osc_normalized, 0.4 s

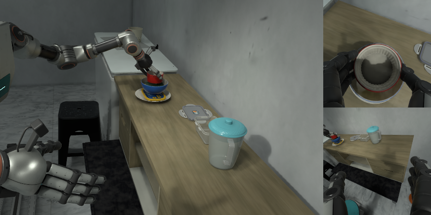R 526 -414 328, 57 70 -43, 72 -68 -15, 126, tips 0 -75 145, 23 74 147, 0 74 147, -23 74 147. L 625 695 137, 51 42 -75, 63 -77 0, 81, tips 0 51 145, 23 -46 147, 0 -48 147, -23 -44 147. Base. Camera 699 -920 717, -1 90 -43, 100 5 7

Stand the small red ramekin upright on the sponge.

[0.000, 0.000, 0.000, 0.000, 0.000, 0.000, -1.00, 0.000, 0.000, 0.000, 0.000, 0.000, 0.000, 0.000, 0.000, 0.000, 0.000, 0.000, 0.000, 0.003, 0.000, -0.106, 0.000, 0.000, 0.000, -0.05, 0.000, 0.000, 0.000, 0.000, 0.000, 0.000, 0.000, 0.000, 0.000, 0.000, 0.000, 0.000, 0.000, 0.000, 0.000]
